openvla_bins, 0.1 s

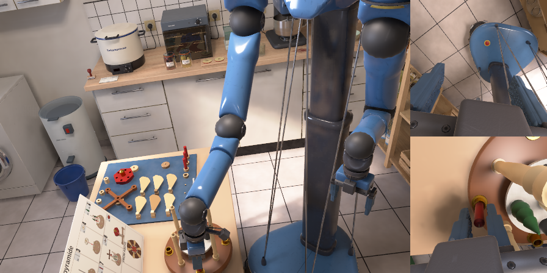R -25 389 1066, 4 82 57, -11 -56 82, 24. L 451 205 1058, 13 81 57, -75 -29 59, 94. Base. Camera 1008, -14 -81 -57

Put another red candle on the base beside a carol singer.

128 122 124 128 128 128 66 128 128 128 128 128 128 255 128 128 128
